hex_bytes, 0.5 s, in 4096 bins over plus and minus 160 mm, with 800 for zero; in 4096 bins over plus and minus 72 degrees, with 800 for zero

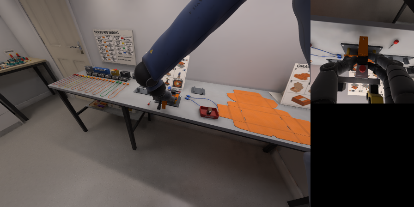R 63 406 565, 22 70 67, -95 1 31, 22, tips 0 -23 176, 15 22 178, -15 22 178. Base. Head 3 38. Camera 1283, 0 62 78, 100 0 0

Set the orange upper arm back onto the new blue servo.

7C67FF7C1800800800F39800800800800800800800800800800800800800800
